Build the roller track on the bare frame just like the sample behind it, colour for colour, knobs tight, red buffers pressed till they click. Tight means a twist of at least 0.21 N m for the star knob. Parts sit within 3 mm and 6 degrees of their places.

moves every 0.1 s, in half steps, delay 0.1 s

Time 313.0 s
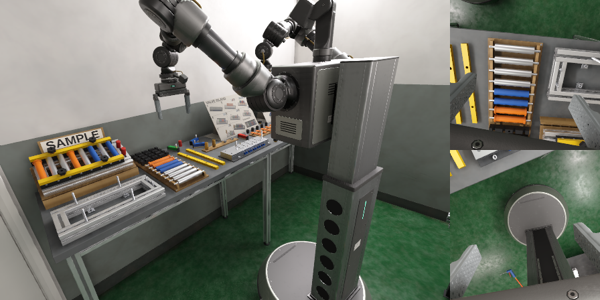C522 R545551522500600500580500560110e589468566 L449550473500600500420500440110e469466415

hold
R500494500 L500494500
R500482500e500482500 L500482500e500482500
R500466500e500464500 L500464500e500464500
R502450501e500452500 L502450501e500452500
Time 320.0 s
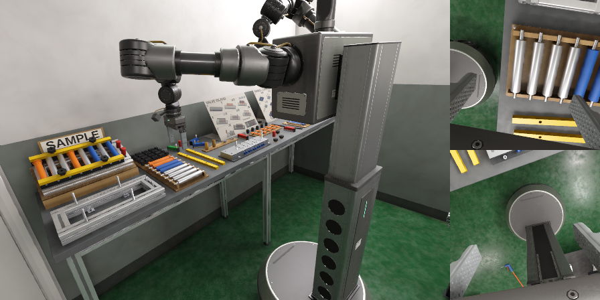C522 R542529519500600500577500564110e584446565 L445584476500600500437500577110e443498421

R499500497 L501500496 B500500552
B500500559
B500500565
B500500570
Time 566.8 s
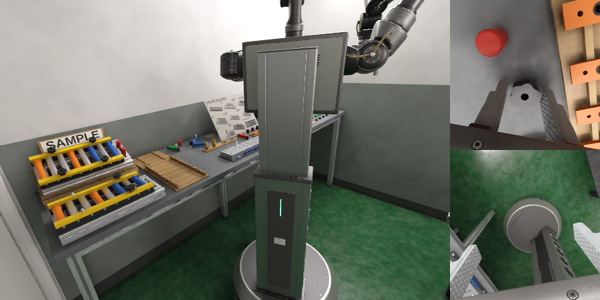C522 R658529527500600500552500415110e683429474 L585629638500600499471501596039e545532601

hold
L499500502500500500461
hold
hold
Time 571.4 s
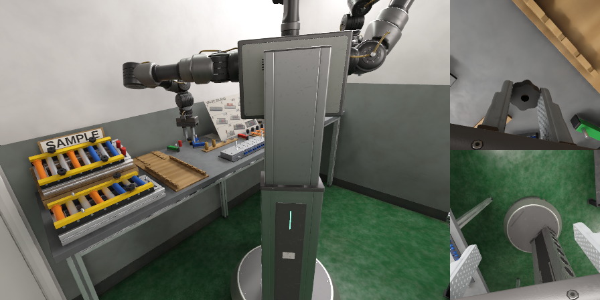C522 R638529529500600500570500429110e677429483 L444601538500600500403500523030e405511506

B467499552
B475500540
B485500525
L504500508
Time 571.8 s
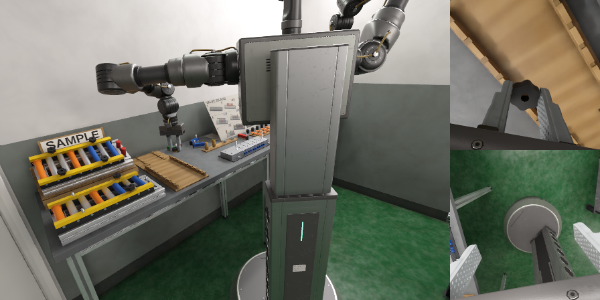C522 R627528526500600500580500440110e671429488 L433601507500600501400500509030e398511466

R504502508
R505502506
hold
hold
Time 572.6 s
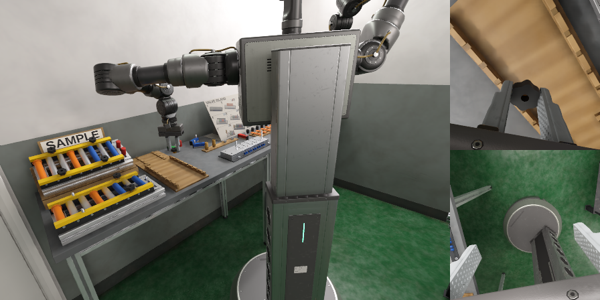C522 R627529527500600500580500441110e671430488 L433601506500600500400500508030e398511463

hold
hold
L493500486500492500500
L484500470500482500500
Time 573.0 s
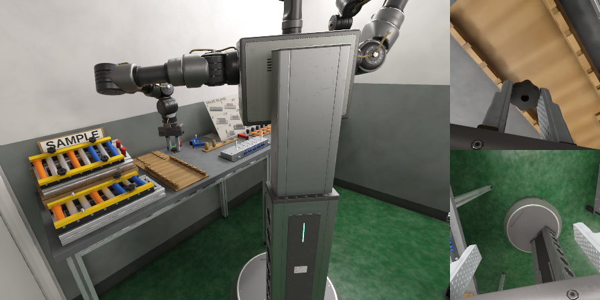C522 R627529527500600500580500441110e671430488 L433601506500600500400500508030e398511463

L467500441500466500500
L454500415500450500500
L442500393500438500500e521478359
L437500387500434500500e534458361
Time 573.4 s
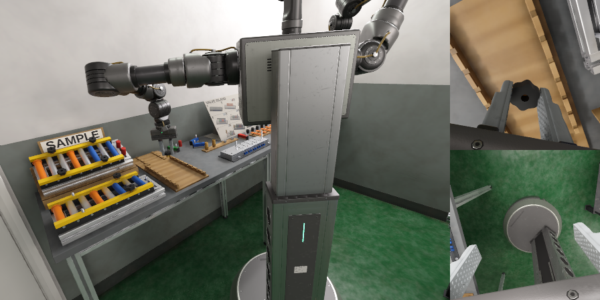C522 R627529527500600500580500441110e671430488 L426601494500600500402500481030e399510448

L435498386500434500500
L436498388499434502500
L437498390499434502500
R502500501 L438500388500432500500e560484398
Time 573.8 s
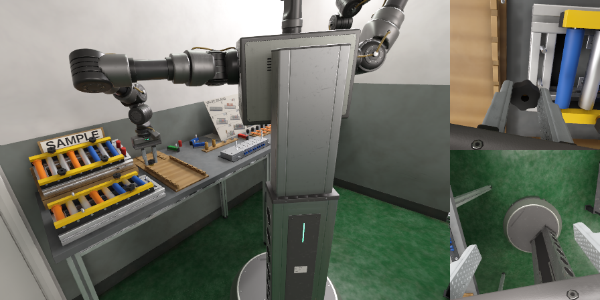C522 R627529527500600500580500441110e671429488 L413601471500600500421500439030e407502421

L438500385500432500500e561488406
L437500387502434501500e561494418
L437500387499434502500e553492432
L437500387499432502500e546496447
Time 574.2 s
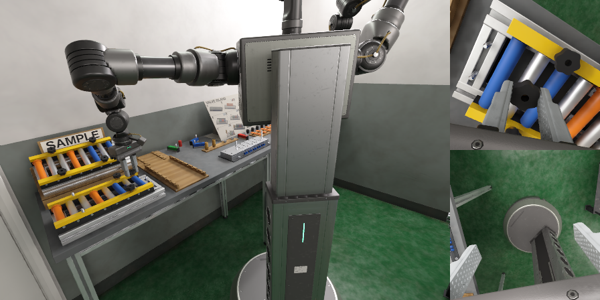C522 R627529527500600500580500441110e671430488 L400601448500600500457500410030e419499402

L437500390499434502500e540500459
Re501504496 L437500390500434500500
L439498391500436500500
L441498395500438500500
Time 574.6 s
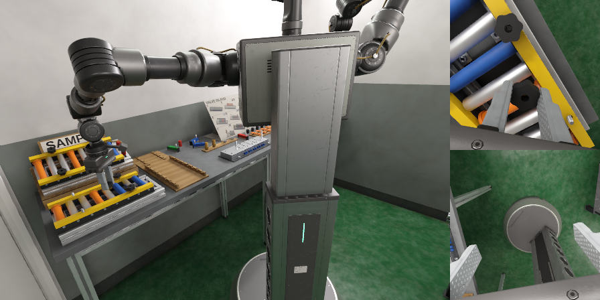C522 R627529527500600500580500441110e671430487 L388601425500600500503500400030e427500393

L448502409499446502500
L455500424499454502500
L466500440499462502500
L474500453500470500500
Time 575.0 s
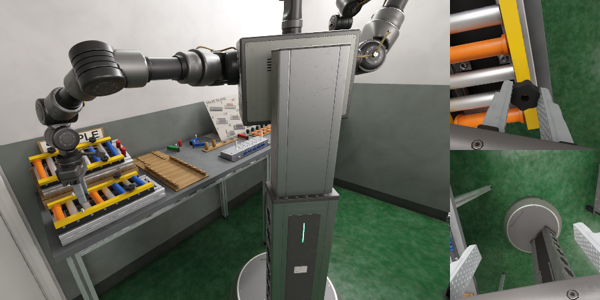C522 R627529527500600500580500441110e671430488 L378601407500600501538501408030e429501391

L482504466498480499500
L489508480498490499500
L496510492499496502500
L498510499
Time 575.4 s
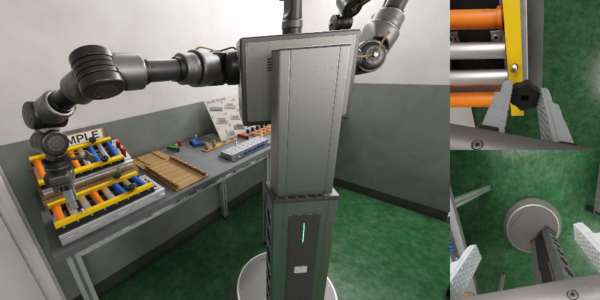C522 R627529527500600500580500441110e671430488 L374602401500600500550500413030e428503392

L500506500
hold
L500500500
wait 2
L503502507501496498500
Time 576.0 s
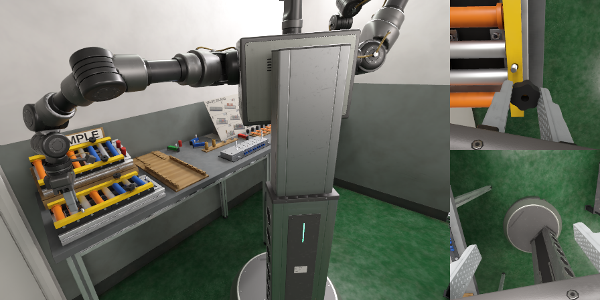C522 R627529527500600500580500441110e671430488 L374603401499600500550500413030e428504392

L503504514501494498500
L502504518500492500500
L502506518500492500500
L503506517500490500500
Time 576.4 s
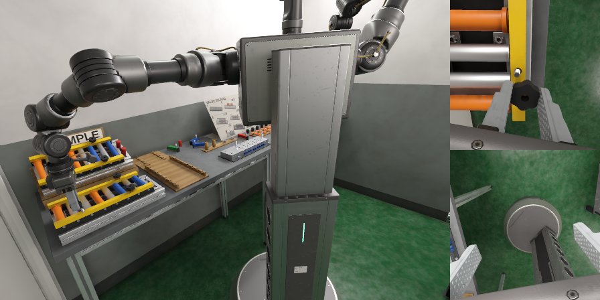C522 R627529527500600500580500441110e671430488 L374604403500600500553500415030e427505392

L502508516500492500500
L501508513500494500500
L502510508500496500500
L501516503
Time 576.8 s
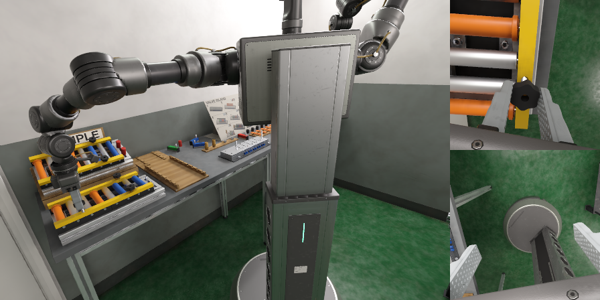C522 R627529527500600500580500441110e671430488 L375606406500600500557500418030e427507393

L500520500
L500516500
hold
hold
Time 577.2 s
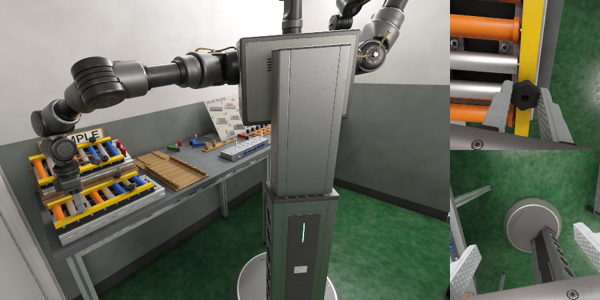C522 R627529527500600500580500441110e671429488 L375609407500600500558500419030e426509393

hold
L500504500500542500500
L500504500500586500500
L500504500500614500500
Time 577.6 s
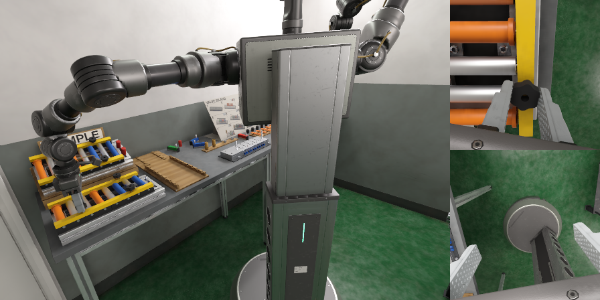C522 R627529527500600500580500441110e671430488 L375609407500600500543500410030e426509394

L500504500500622500500
L500504500500624500500
L500504500500624500500
L500504500500624500500
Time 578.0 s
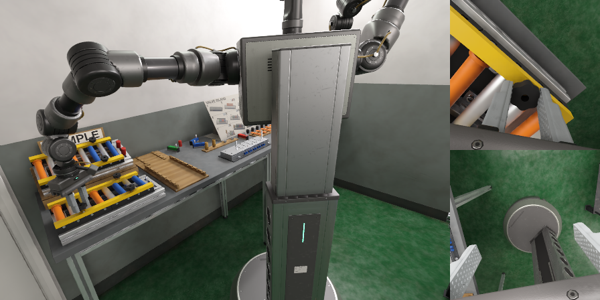C522 R627529527500600500580500441110e671430488 L375609407500600500463500407029e423502397

L500504500500624500500
L500504500500624500500
L500504500500624500500
L499504502500626500500
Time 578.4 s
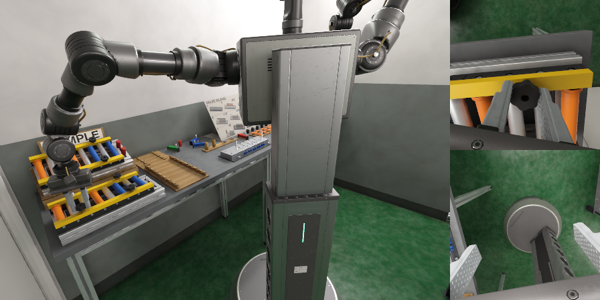C522 R627529527500600500580500441110e671430488 L375609407500600501406500467029e420495402

L499504502500626500500
L499504502500624500500
L500504500500624500500
L500504500499624502500
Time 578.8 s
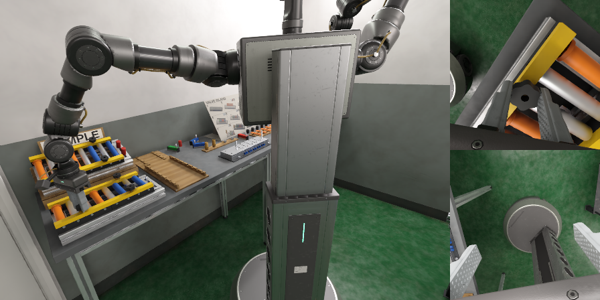C522 R627529527500600500580500441110e671430488 L375609407500600501413500550029e416490409

L500504500499626502500
L499504502500624500500
L499504502500624500500
L501504503500624500500
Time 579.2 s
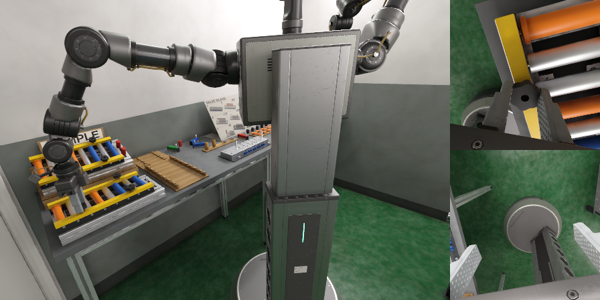C522 R627529527500600500580500441110e671430488 L375609407500600500481500598029e412487417

L502504501500626500500
L502504501500626500500
L502504501500624500500e484508535
L502504501501624498500e492508516
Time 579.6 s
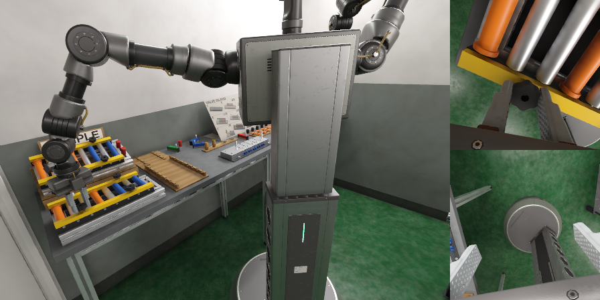C522 R627529527500600500580500441110e671430488 L375609407500600500562500579029e408486426

L502504501501622498500e496506507
L502504501500608500500e499502502
L502504501500588500500e499502502
L502504501501554498500
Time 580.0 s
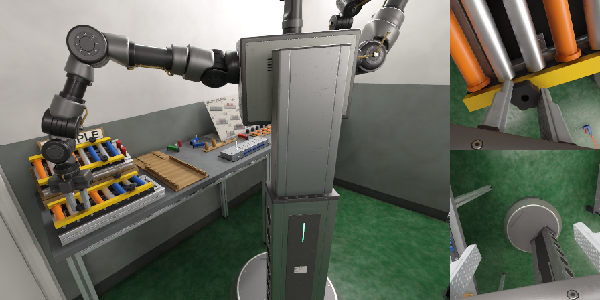C522 R627529527500600500580500441110e671429488 L375609407500600500599500512029e407487428

hold
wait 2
L500500500500500500500
hold
hold
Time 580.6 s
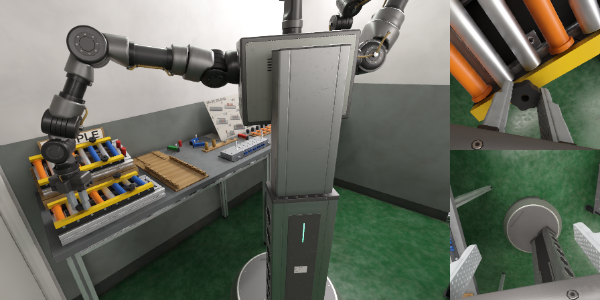C522 R627529527500600500580500441110e671430488 L375609407500600500600500497029e406487429

hold
L500502500500474500510
L500502500500444500500
L500502500500412500500
